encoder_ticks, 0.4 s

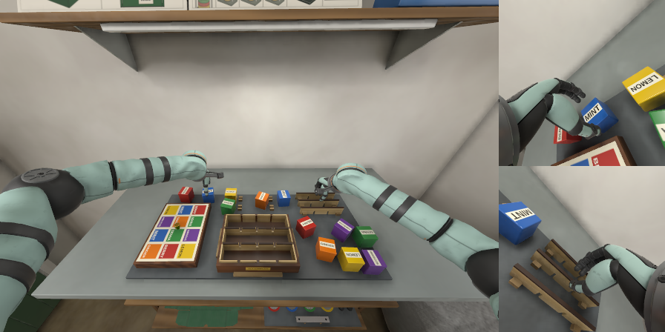R joints 63 52 -49 82 68 -72 60, 653 -244 67, 5 1 -100, 100 4 5, 17, tips 13 24 104, 20 54 105, 6 54 105. L joints 92 51 -91 76 80 -67 92, 666 212 82, 0 0 -100, -97 -25 0, 57, tips 12 -4 105, 20 -75 105, 5 -74 105. Torso joints 235. Base. Camera 159 5 539, 83 5 -56, 6 -100 -1
2763,2637,1495,2976,2821,1232,2735,17,13,24,104,20,54,105,6,54,105,3096,2624,1008,2917,2958,1289,3097,57,12,-4,105,20,-75,105,5,-74,105,235,0,0,2048

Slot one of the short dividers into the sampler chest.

2752,2626,1489,2967,2800,1246,2733,10,13,29,104,20,50,105,6,49,105,3096,2624,1008,2916,2958,1289,3097,57,12,-4,105,20,-75,105,5,-74,105,235,0,0,2048
